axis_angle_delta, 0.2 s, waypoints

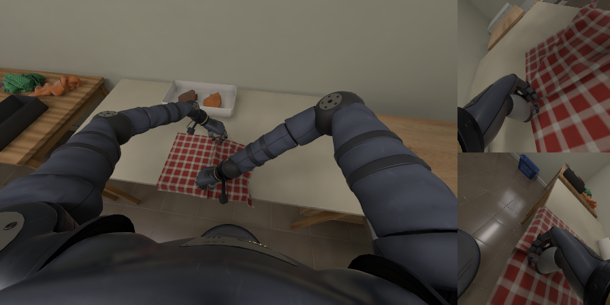R 328 130 813, 0 0 -100, -1 100 0, 6, tips 16 40 121, 21 59 123, 4 63 124, -13 61 121, -27 63 109. L 584 135 813, 0 0 -100, -2 100 0, 6, tips 16 -40 121, 20 -60 123, 4 -63 124, -12 -62 122, -28 -64 109. Base. Head 8 58. Camera 117 9 1463, 53 7 -85, 14 -99 0

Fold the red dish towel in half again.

right position: 0.0 0.0 -0.4; rotation: 0.51 0.27 0.81 0.6; gripper: 2.7; thumb: -0.1 -1.5 0.2; index: 0.0 1.0 0.2; middle: 0.0 0.6 0.2; ring: 0.0 0.8 0.0; little: 0.0 0.8 0.0
left position: 0.0 0.1 -0.2; rotation: 0.02 -0.16 0.99 0.5; gripper: 1.5; thumb: -0.1 1.0 0.2; index: 0.1 -0.7 0.1; middle: 0.0 -0.4 0.1; ring: 0.0 -0.2 0.0; little: 0.0 -0.3 0.0
base: 0.0 0.0 0.0
head: 0.0 -0.7
